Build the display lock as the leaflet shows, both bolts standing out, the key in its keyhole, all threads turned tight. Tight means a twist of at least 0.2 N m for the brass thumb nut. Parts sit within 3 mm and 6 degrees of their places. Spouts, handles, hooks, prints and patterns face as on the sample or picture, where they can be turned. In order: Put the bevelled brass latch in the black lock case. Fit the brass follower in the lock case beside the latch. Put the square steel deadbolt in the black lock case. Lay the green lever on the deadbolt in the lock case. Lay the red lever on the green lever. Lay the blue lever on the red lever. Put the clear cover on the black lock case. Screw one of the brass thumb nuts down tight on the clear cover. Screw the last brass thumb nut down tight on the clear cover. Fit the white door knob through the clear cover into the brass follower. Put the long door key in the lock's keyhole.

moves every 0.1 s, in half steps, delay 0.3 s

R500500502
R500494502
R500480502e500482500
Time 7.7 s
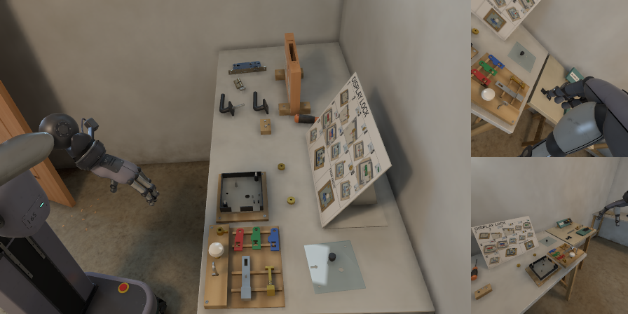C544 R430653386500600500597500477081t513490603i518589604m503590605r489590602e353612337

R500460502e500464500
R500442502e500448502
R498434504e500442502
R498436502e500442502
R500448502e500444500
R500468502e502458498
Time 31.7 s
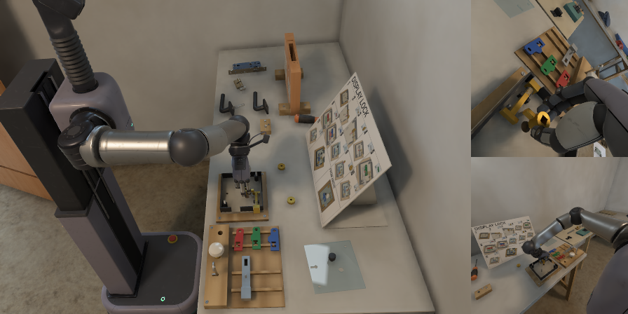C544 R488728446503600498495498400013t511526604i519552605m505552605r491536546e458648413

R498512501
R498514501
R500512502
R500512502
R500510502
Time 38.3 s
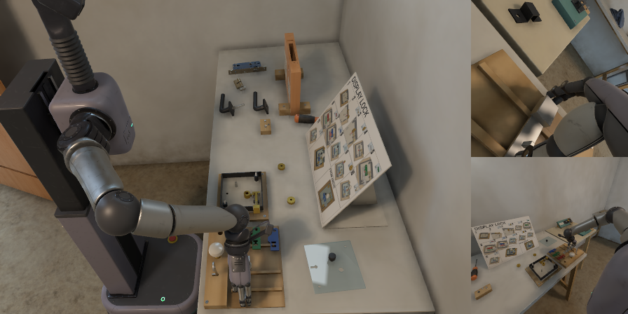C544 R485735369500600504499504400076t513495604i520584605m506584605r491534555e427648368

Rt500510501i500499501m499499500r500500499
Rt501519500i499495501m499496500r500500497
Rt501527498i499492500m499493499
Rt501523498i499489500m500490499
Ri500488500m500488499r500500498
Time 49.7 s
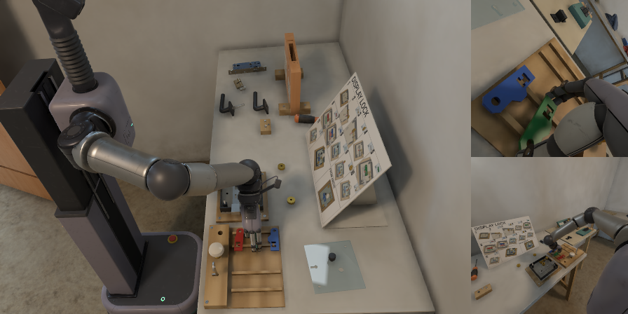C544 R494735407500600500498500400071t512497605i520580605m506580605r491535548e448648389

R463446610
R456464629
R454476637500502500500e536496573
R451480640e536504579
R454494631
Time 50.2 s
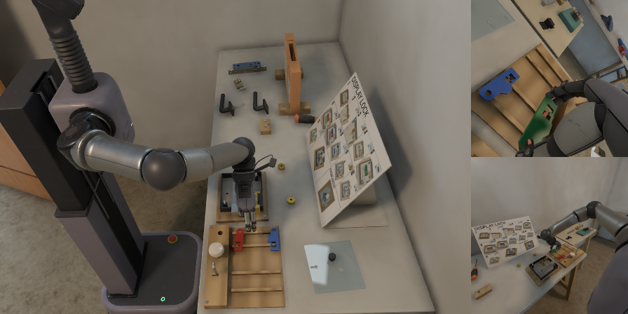C544 R489721420500600499497499400071t512497605i520580605m506580605r491536547e450641394

R460514614
R469534585
R481548553
R489544526
hold
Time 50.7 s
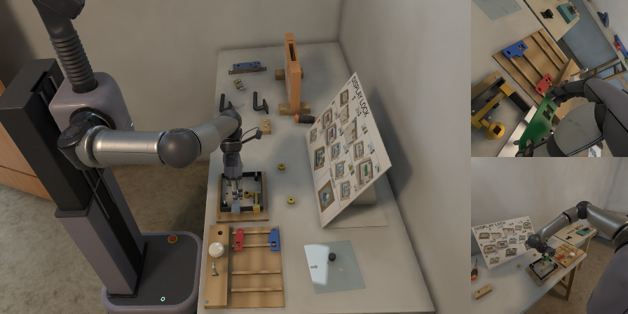C544 R481720445501600499497499400071t512497605i520580605m506580605r491536547e457643410

R497512503
hold
hold
hold
R500502500502502500500
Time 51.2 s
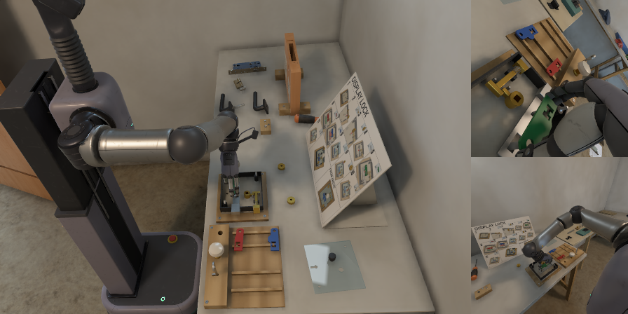C544 R479726450500600499497499400071t512497605i520580605m506580605r491536547e458646413

R500504500
R500508500
R498510500
R498512501
R498514501
R500514502
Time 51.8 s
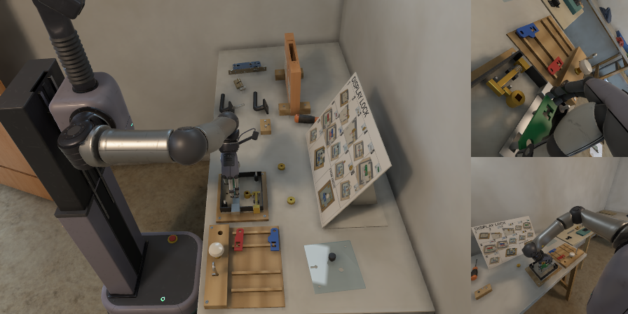C544 R479727450500600500496500400071t512497605i520580605m506580605r491536547e458647413

R500514502
R498516501
R498518501
R498518501
R500514502
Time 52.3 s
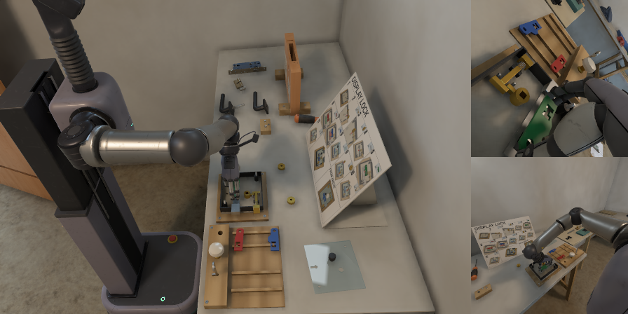C544 R479730450500600500496500400071t512497605i520580605m506580605r491536547e458649414

Rt503528500m499486499r500501500
hold
hold
Rt501514501i500492501m499493500
Rt499500500i501500500m501500500r500499500
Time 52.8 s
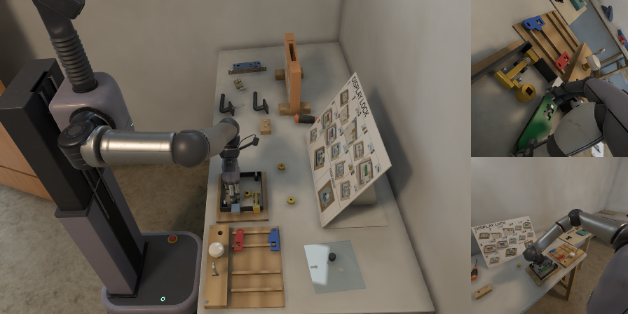C544 R479733450500600500496500400071t512497605i520580605m505580605r491536547e459650415

Rt500499500i500501500m500502500
Rt500498500i500503500m500503500
Rt500497500i499504500m500504500
Rt500496499m500505500r500499502
Rt501498499i500503499m500505500r500499504
Rt501499500i500502500m500505500r500499505
Rr500499505
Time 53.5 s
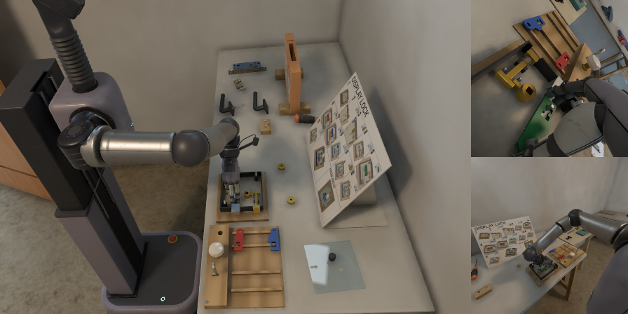C544 R479733450500600500496500400079t512493604i520585605m505584605r491536547e459650415

Rr500499504
hold
Rr500500502
Rm500501500
hold
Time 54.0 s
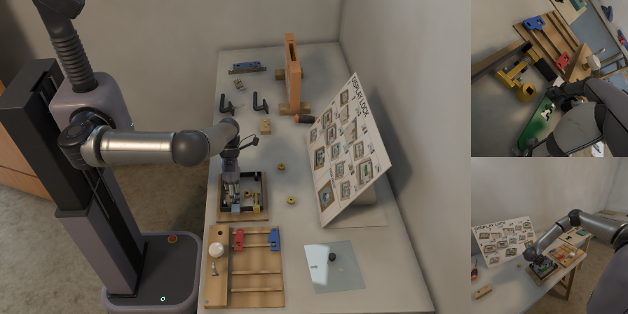C544 R479733450500600500496500400081t513491604i520587605m505589605r491534554e459650415

hold
R498482500m499500500
R499462498m500499500
R499434485
R499420469t500498499i500502499m500501500
R501428436500502500500
R503450404500504500500m500501500e466466413
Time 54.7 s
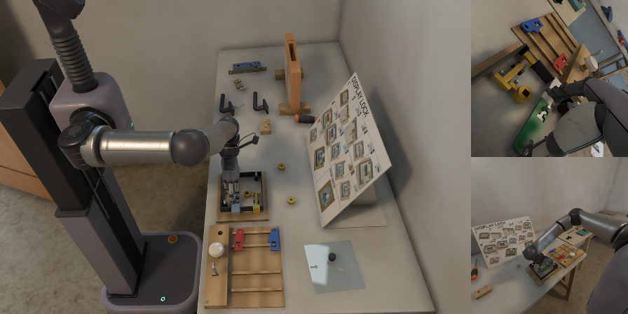C544 R479729449500600500496500400081t513491604i520587605m505588605r491534556e458648413

R503472377t500499500e455480396
R504488365500504502500
R503496361498504501500
R503502363498504500500
R503520379498504500500
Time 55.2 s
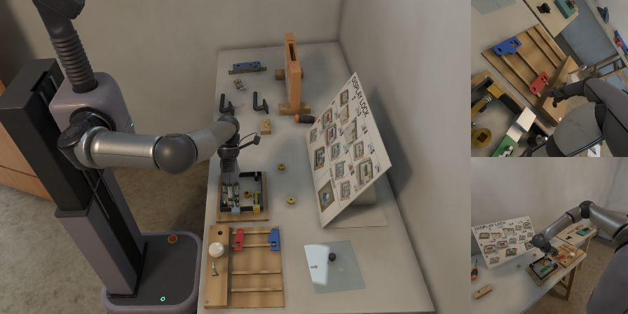C544 R480719431500600500494500400081t513489603i520586605m505589605r491534556e451641397

R501538403
R501550436
R500552467498502500500
R499538487
hold
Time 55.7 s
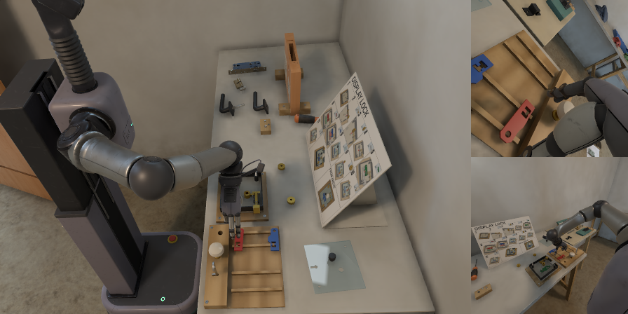C544 R481724408500600500492500400081t513489603i520586605m505589605r491534556e442642383

R498506500500500500500
hold
R500498502
hold
R499504504
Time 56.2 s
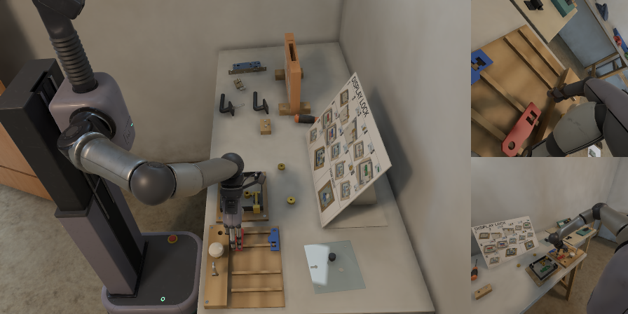C544 R481729406500600500491500400081t513489603i520586605m505589605r491534556e443644383

R499516504
R499528504
R501536504
R500536502
R500534502
R498526501
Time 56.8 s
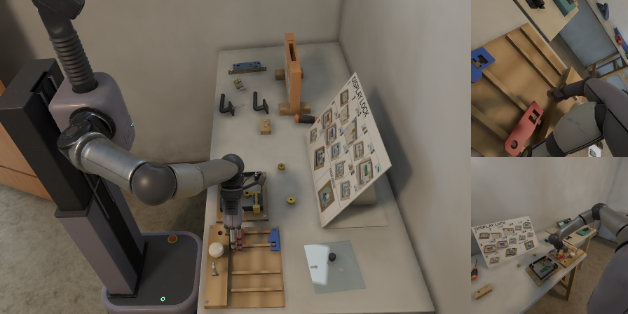C544 R481731407500600500491500400081t513489603i520586605m505589605r491534556e444646384

R500516502
hold
hold
Rt500508501i500493500m500492500
Rt500512501i500490500m500488500
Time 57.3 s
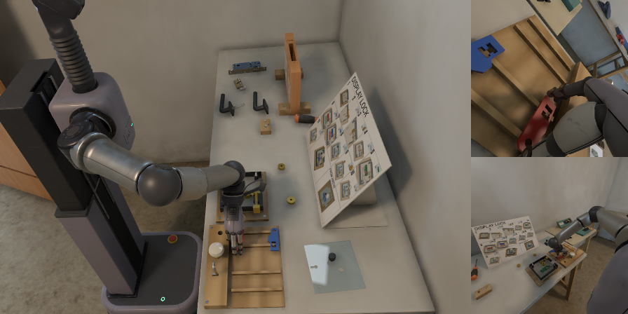C544 R481737407500600500491500400081t513489603i520586605m505589605r491534556e445648385

Rt500507501m500488500
Rt500505501i500501500m501500500
Rt500516502i500497501m500498500r500500498
Rt501527502i499491502m500493500
Rt501527501i499486502m499488500r500500497
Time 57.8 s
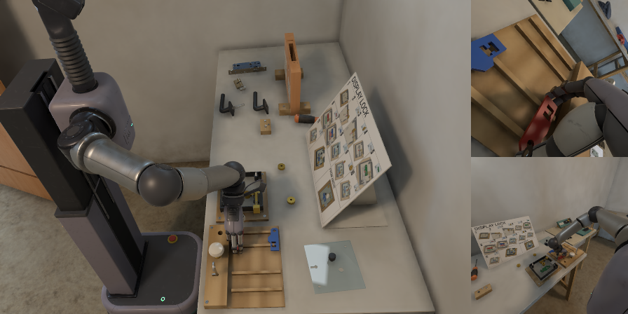C544 R481737407500600500491500400073t513494604i520580605m505580605r491534556e445648385

Rt501526499i499484501m500485499
Rr500500498
Rr500500498
Rr500500498
hold
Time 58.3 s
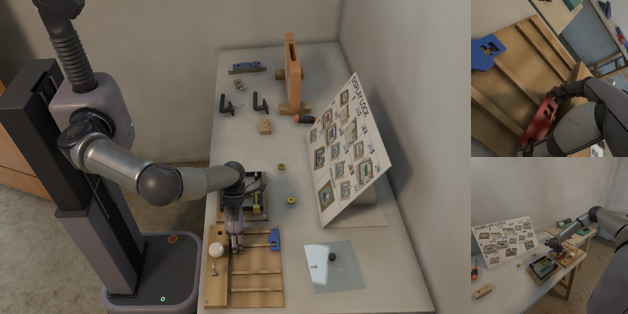C544 R481737407500600500491500400071t513498605i520581606m505582605r491534552e445648385

R498494501m499487500r500501498
R498480501
R499458504
R499430514r500501498e486470488
R499412531498498500500e491466496
R494418565e506466516
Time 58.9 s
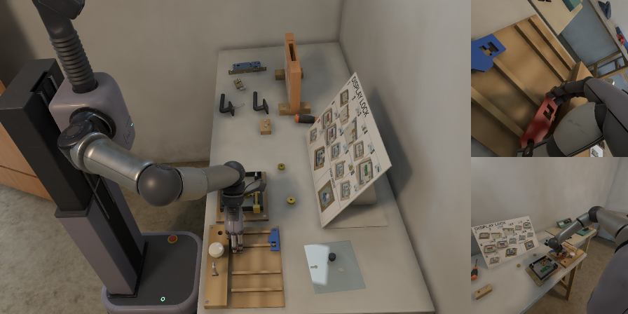C544 R481736407500600500491500400071t513498605i520581606m505581605r491535549e445647385

R495434596500496500500
R494456624500496500500
R493470638500496500500
R491478644500496500500
R492486642500496500500
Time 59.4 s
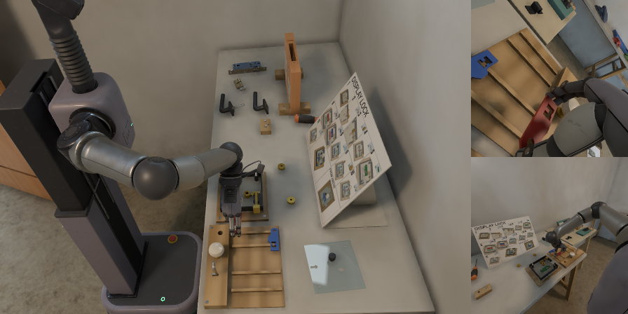C544 R481722417500600499493499400071t513498605i520581606m505581605r491536547e447641389

R492504626500496500500
R493526603500496500500
R494542568
R497548538
R498536516
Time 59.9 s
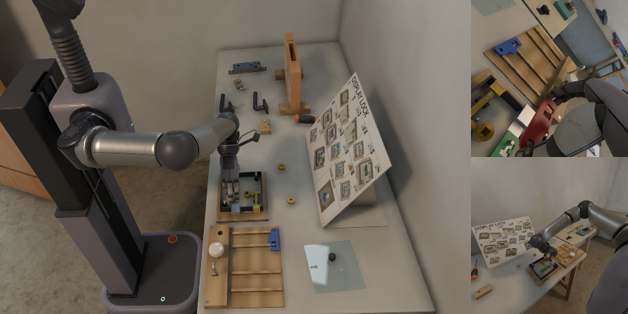C544 R480719443500600499495499400071t513498605i520581606m505581605r491536547e456642409

hold
hold
hold
hold
R500502500501498502500
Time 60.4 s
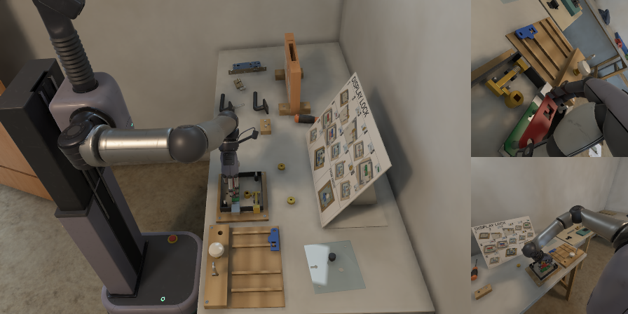C544 R479726450500600499496499400071t513498605i520581606m505581605r491536547e458646414

R500504500
R500510500
R500514500
R500518502500500502500
R500520502e502522500
R500520502e501518502
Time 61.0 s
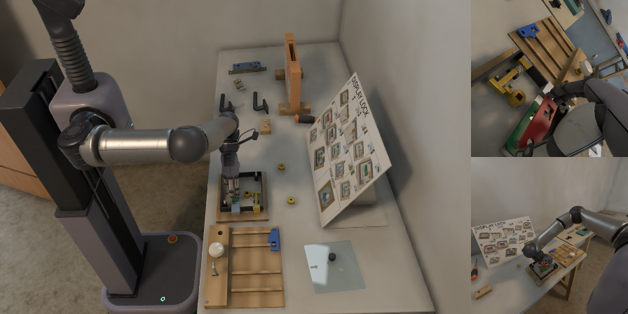C544 R479728450499600500497500400071t513498605i520581606m505581605r491536547e458647414

R498520501e500518498
R498516501e501510504
R498512501e501506504
Re500502500
hold
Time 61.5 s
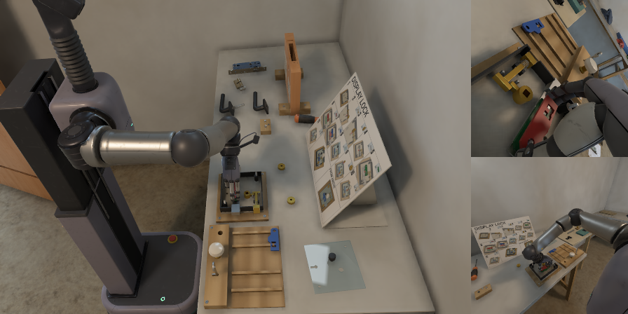C544 R479732450498600500497500400070t513498605i520581606m505581605r491536547e459651414

hold
R500500500
hold
hold
R498500501t501513501i499493501m500494500
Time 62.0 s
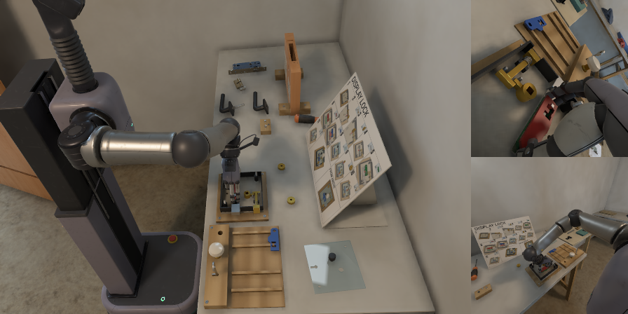C544 R479733450498600500497500400070t513498605i520581606m505581605r491536547e459651415

Rt501500500i500500501m500499500
Rt500499500i500502500m500502500
Rt500498500i500502500m500503500
Rt500497500i500503499m500504500
Rt500496499i500504499m500505500r500499502
Rm500505500r500499504
Rt500498500r500498505
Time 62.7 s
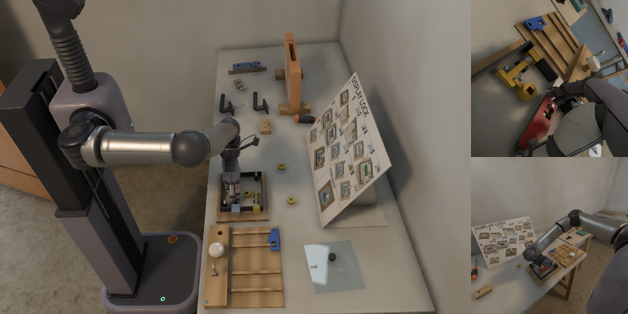C544 R479733450498600499497499400076t513495604i520583606m505584605r491536547e459651415

Rm501502500r500499505
Rr500500504
hold
hold
Rr500500501
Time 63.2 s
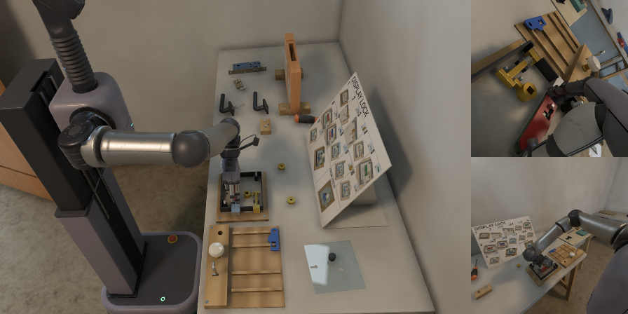C544 R479733450498600499497499400081t513491604i520587605m505588605r491534553e459651415

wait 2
R500482500
R500462498m500500499
R507434489m500499500
R514420477t500498499i500502499m500501500
R531428450
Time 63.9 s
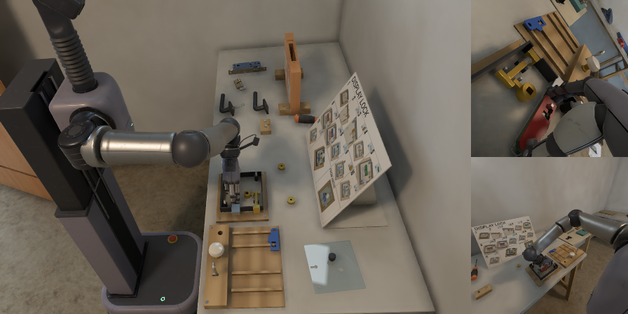C544 R479731450498600499497499400081t513491604i520587605m506589605r491534555e458650414

R546448423500500498500i500502500
R559472401
R569486387
R572494384499502498500
R572498382
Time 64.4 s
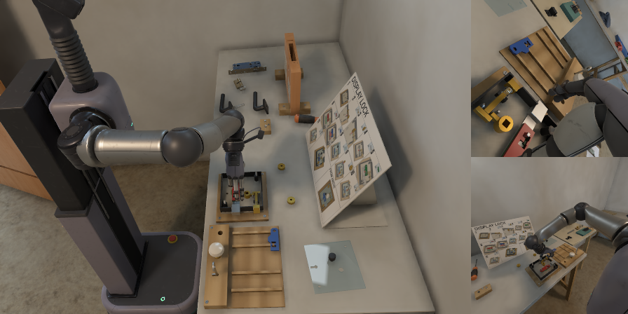C544 R486719439499600500497500400081t513489603i520590604m506590605r491534555e455642405

R572500384
R569504385
R559520401
R546538421
R529550449
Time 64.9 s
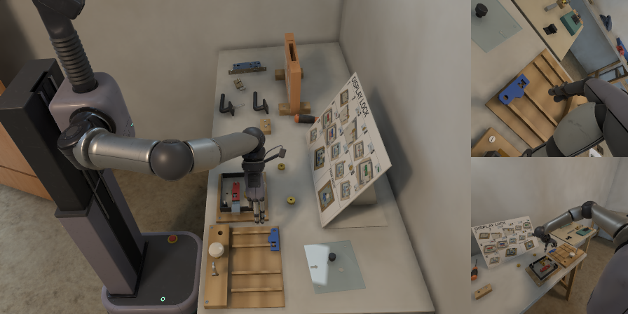C544 R500719416499600500496500400081t513489603i520589604m506590605r491534555e451642396

R517550473
R506536491500500498500
hold
hold
hold
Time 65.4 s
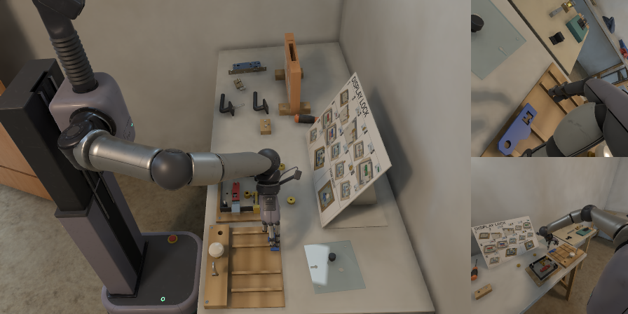C544 R507728405499600500496500400081t513489603i520589604m506590605r491534555e451647395

R498498501
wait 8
R497510503e502512500
R497522503498500500500e503520503
R497534503
R497538503
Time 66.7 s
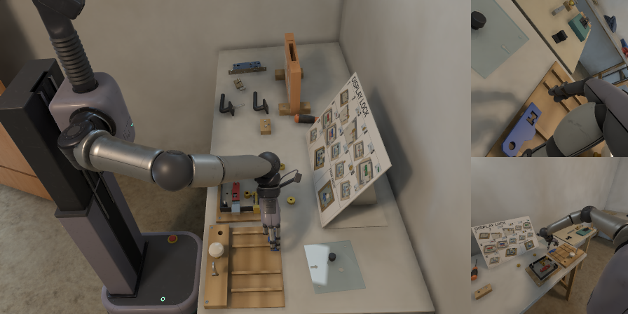C544 R507729405500600500496500400081t513489603i520589604m506590605r491534555e451648395

R500536502
R498530501
R498520501
R498510501
hold
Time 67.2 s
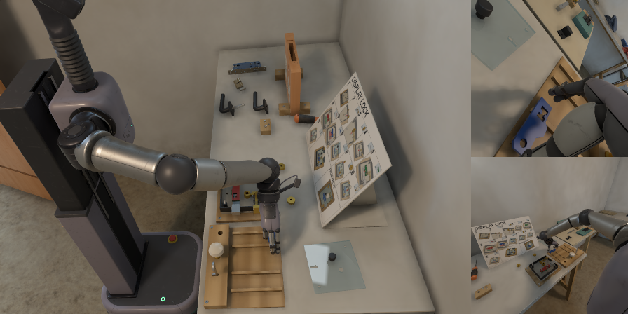C544 R507736405500600499496499400081t513489603i520589604m506590605r491534555e453652396

Rt500510502i500496501m500496500
Rt500511502i500488501m500488500
Ri500488501m500488500
Ri500498500m500495500
Rt500508501m499500500
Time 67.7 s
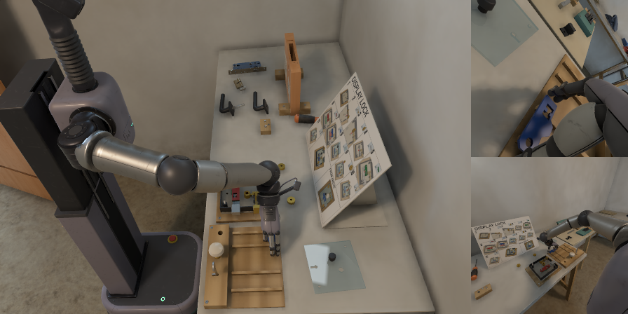C544 R507737405500600499496499400076t513496604i520583606m506585605r491534555e453653397

Rt500520501i500495501m500495500r500500498
Rt501528500i499487502m500488500
Rt501528500i499485502m500486500r500500497
Rt501528499i499484501m500484499
Rr500500498
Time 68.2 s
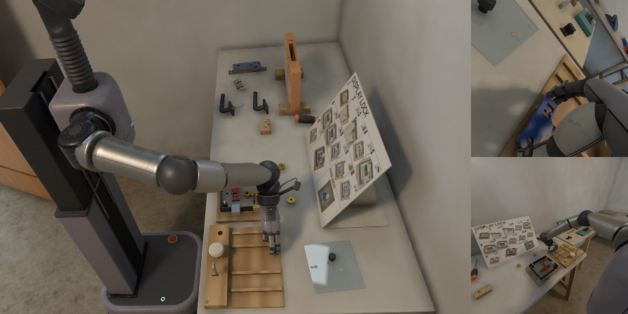C544 R507737405500600499496499400070t513499605i520582606m506583605r491534554e453653397

Rr500500498
Ri499486501m499486499r500500498
hold
Rr500501498
hold
R500488502
R500470502r500501498
R496446507
R490420516
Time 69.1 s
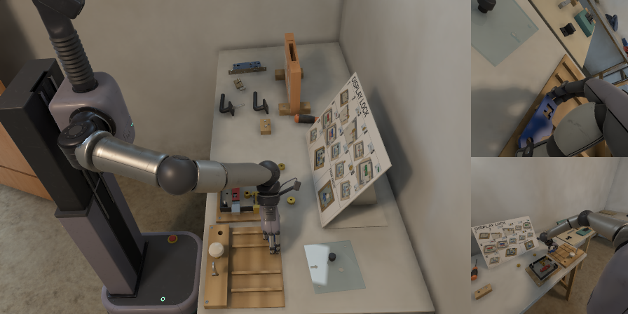C544 R507737405500600499496499400070t513499605i519581605m505582605r491535549e453653397

R474414537
R457424566
R442446593500500502500
R432466609
R428476618
